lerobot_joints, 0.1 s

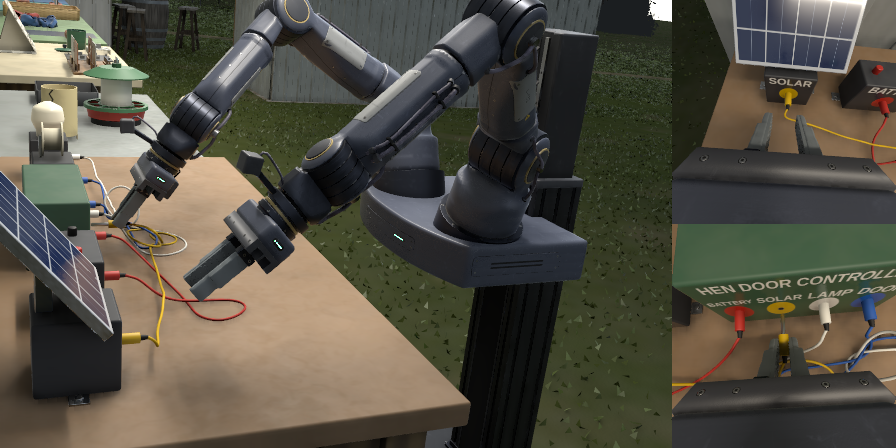R joints -12 62 9 73 107 -34 67, 686 -39 54, 57 0 -82, 0 -100 0, 13. L joints 30 37 7 88 52 6 94, 648 420 118, 76 0 -64, 0 -100 0, 31. Torso joints 511. Base. Camera 858 1315 502, -38 -87 -30, -92 37 9
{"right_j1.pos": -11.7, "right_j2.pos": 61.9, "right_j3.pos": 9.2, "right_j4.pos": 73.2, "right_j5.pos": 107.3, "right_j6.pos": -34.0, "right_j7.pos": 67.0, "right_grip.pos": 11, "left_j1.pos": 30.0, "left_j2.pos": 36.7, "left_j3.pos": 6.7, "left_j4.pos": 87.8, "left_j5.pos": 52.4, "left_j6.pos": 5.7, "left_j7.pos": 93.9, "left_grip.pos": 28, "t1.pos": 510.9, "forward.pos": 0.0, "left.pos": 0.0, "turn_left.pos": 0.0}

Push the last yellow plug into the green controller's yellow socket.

{"right_j1.pos": -10.9, "right_j2.pos": 63.8, "right_j3.pos": 10.4, "right_j4.pos": 69.2, "right_j5.pos": 108.6, "right_j6.pos": -35.1, "right_j7.pos": 63.8, "right_grip.pos": 0, "left_j1.pos": 30.1, "left_j2.pos": 36.7, "left_j3.pos": 6.7, "left_j4.pos": 87.8, "left_j5.pos": 52.4, "left_j6.pos": 5.7, "left_j7.pos": 93.9, "left_grip.pos": 28, "t1.pos": 510.9, "forward.pos": 0.2, "left.pos": 0.0, "turn_left.pos": 0.0}
